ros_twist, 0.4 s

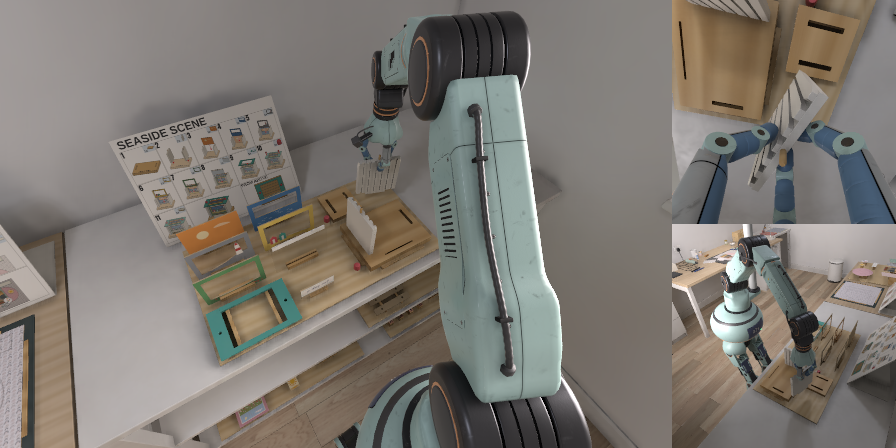R 547 -253 175, 0 0 -100, 95 -31 0, 16, tips 0 -15 147, 14 9 147, -14 9 147. Base. Head -30 52. Camera 34 173 756, 53 -30 -79, -50 -87 0

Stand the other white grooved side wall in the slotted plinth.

twist: {linear: {x: -0.123, y: -0.049, z: -0.002}, angular: {x: 0.00, y: -0.01, z: -1.47}}
gripper: {position: 0.002}
thumb: {thumb_x: 0.000, thumb_y: 0.000, thumb_z: 0.000}
index: {index_x: 0.000, index_y: 0.000, index_z: 0.000}
middle: {middle_x: 0.000, middle_y: 0.000, middle_z: 0.000}
cmd_vel: {linear: {x: 0.000, y: 0.000}, angular: {z: 0.000}}
head: {pan: 0.00, tilt: 0.00}
